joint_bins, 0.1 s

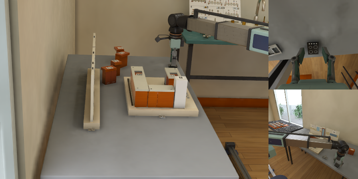R joints 55 88 172 171 0 -87 -52, 510 -658 5, 0 0 -100, -6 -100 0, 56. Torso joints 662. Camera 896 1551 717, -8 -93 -37, -100 6 5

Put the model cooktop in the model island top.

128 128 128 128 128 128 128 148 128
